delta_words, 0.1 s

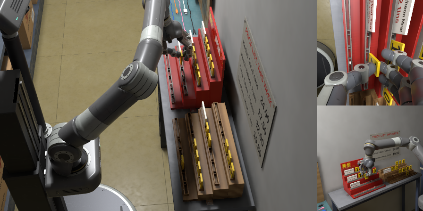R 52 1293 1486, 30 95 2, 95 -30 8, 1, tips 0 0 170, 30 31 178, 0 24 181, -30 31 178. Camera 1448, -2 73 68, 100 2 0

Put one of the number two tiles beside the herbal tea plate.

R right 2 down 16 away 28 tipaway 0 close 1t500501500i500500500m500497499r500500500
